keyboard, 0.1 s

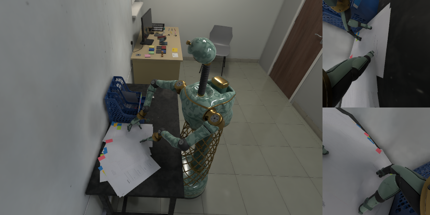R -188 1090 973, 0 100 -9, -96 -3 -28, 81, tips 13 -11 103, 18 89 104, 4 90 105. L -53 1099 802, -5 95 -31, 84 -13 -52, 24, tips 46 -87 62, 20 -119 83, 3 -129 85. Camera 1102, 2 66 75, 100 -2 0

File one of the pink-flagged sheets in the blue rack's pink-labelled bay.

R> x1 L> d2 x1
